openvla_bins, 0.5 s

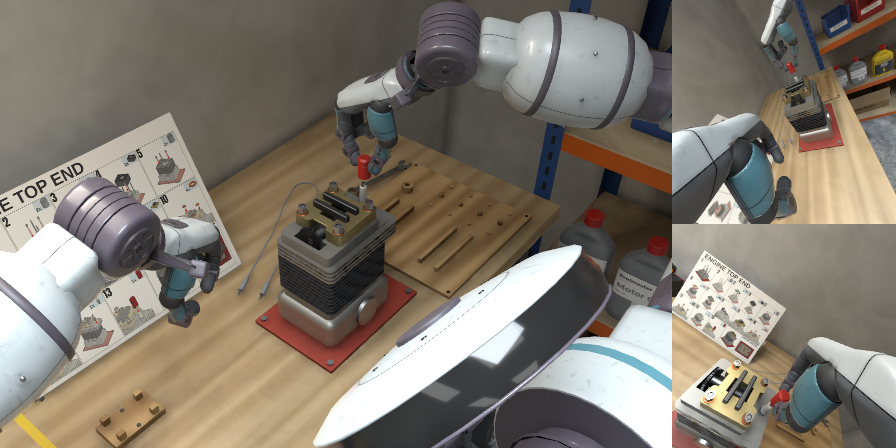R 45 -100 1183, 1 76 65, -76 -42 50, 6, tips 23 40 153, 24 75 155, 9 56 78. L -184 103 1026, 1 76 65, -27 62 -73, 12, tips 24 -35 134, 26 -81 136, 9 -54 93. Base. Camera 1786, -1 -76 -65

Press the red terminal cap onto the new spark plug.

127 132 133 130 126 130 0 128 128 128 128 128 128 128 128 128 128 128 128 128 128 128 26 128 128 128 128 128 128 128 128 128 128 128 128
